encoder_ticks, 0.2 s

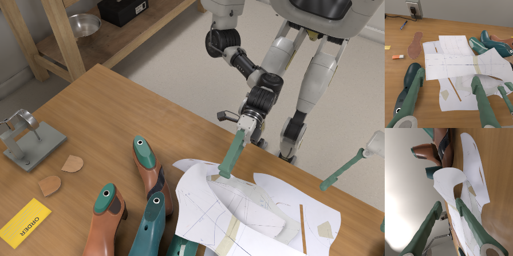R joints 49 -4 -65 85 59 -30 -88, 654 47 69, 96 9 -26, -26 -3 -97, 37. L joints 91 59 -49 118 -75 -35 -56, 658 358 222, 67 -10 -73, -14 -99 0, 124. Torso joints 393. Camera 1110 251 886, -51 -35 -79, -57 82 0
2607,2000,1309,3014,2714,1703,1048,37,3083,2724,1496,3396,1195,1649,1408,124,393

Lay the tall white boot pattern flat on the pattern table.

2633,2004,1309,2954,2676,1711,1116,37,3083,2724,1496,3396,1196,1650,1407,124,393
